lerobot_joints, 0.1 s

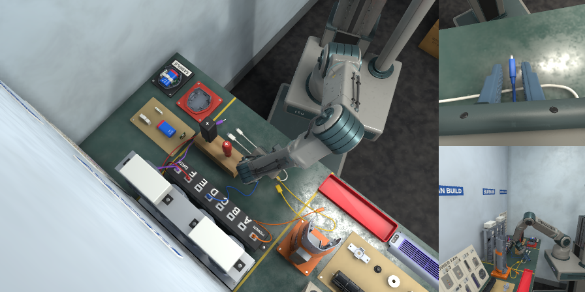R joints -11 53 -37 117 32 67 -26, 343 -86 16, -59 28 -75, 43 90 0, 24. Torso joints 465. Camera 804 -52 1351, -30 -17 -94, -37 93 -5
{"j1.pos": -10.8, "j2.pos": 53.4, "j3.pos": -37.4, "j4.pos": 116.5, "j5.pos": 31.6, "j6.pos": 67.3, "j7.pos": -25.8, "grip.pos": 22, "t1.pos": 464.9}

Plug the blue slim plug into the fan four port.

{"j1.pos": -11.2, "j2.pos": 51.7, "j3.pos": -38.3, "j4.pos": 116.3, "j5.pos": 30.3, "j6.pos": 69.0, "j7.pos": -25.0, "grip.pos": 29, "t1.pos": 465.0}
